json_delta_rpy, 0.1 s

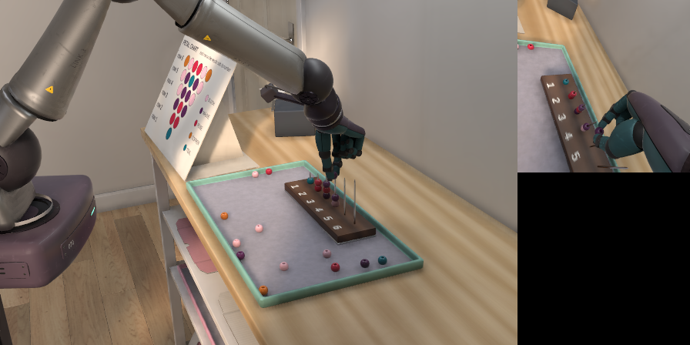R 592 228 112, -1 0 -100, 51 86 -1, 3, tips 15 35 125, 16 60 126, 7 45 63, -10 42 56, -22 42 51. Camera 521 -921 598, -6 92 -39, 100 4 -5

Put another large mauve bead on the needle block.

{"arm": {"position": {"x": 0.9, "y": 3.1, "z": -0.9}, "grip": 0.00}}
